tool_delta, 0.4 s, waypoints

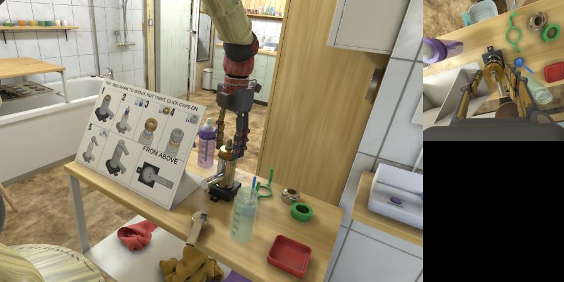R 76 348 693, 0 100 1, 68 0 -73, 59. Camera 503, 3 43 90, 100 -8 0

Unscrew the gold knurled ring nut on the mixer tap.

R500500500500500576500
